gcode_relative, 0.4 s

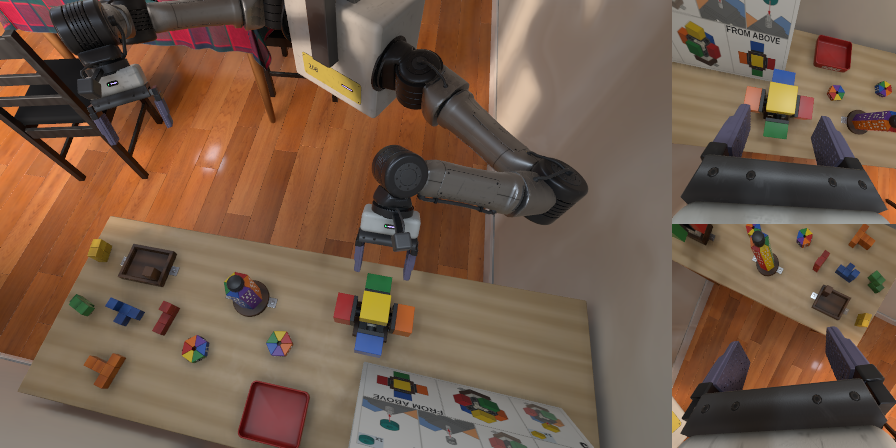R 560 -60 348, 26 46 -85, 90 -43 4, 94. L 453 449 256, 59 33 -74, 49 -87 0, 76. Base. Camera 647 544 864, -30 -32 -90, -65 75 -5

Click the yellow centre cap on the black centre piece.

M2
